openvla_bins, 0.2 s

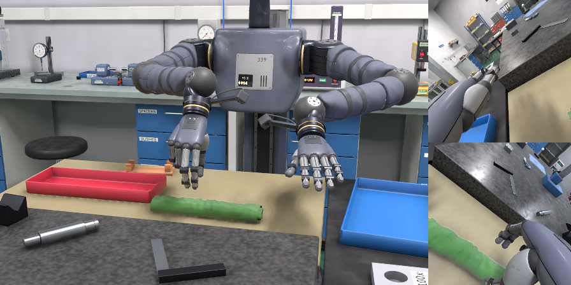R -41 77 1086, 0 97 26, -24 25 -94, 58, tips 15 11 124, 24 83 125, 6 83 125, -10 41 66, -21 39 59. L 191 112 1009, -3 99 -10, 8 10 99, 29, tips 55 -104 74, 27 -143 97, 5 -153 102, -18 -144 98, -40 -122 85. Base. Camera 1238, -1 -97 -26

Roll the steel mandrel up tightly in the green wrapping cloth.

139 136 127 127 133 128 152 128 128 128 128 128 128 128 128 128 128 128 128 128 128 128 153 122 127 134 125 127 78 128 128 128 128 128 128 128 128 128 128 128 128 128 128 128 128 128 128
